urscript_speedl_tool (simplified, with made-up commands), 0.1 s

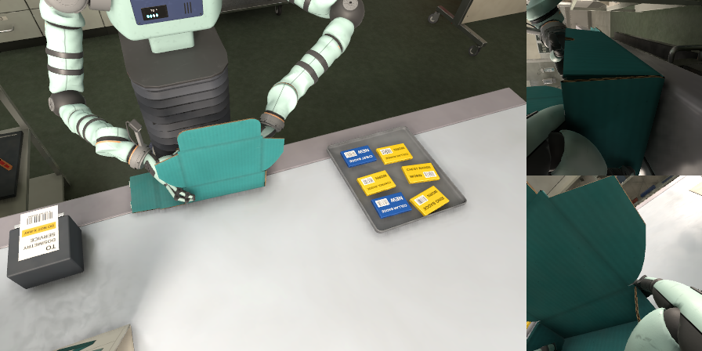R -152 697 525, 94 20 29, 23 26 -94, 81, tips 13 -32 89, 18 111 89, 4 111 91. L 16 736 558, 21 70 -68, 93 7 35, 9, tips 13 -28 104, 17 -51 105, 4 -49 105. Base. Camera 1541, 3 81 59, 100 -3 0

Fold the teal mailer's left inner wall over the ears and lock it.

right: speedl(in_tool([-0.008, -0.018, -0.002, -0.21, 0.10, 0.03]), a=5)
right: rq_move(2)
right: set_thumb([0.000, 0.000, 0.000])
right: set_index([0.000, 0.000, 0.000])
right: set_middle([0.000, 0.000, 0.000])
left: speedl(in_tool([-0.017, -0.006, 0.018, 0.16, 0.01, 0.16]), a=5)
left: rq_move(240)
left: set_thumb([0.000, 0.000, 0.000])
left: set_index([0.000, 0.000, 0.000])
left: set_middle([0.000, 0.000, 0.000])
set_base([0.000, 0.000, 0.00])
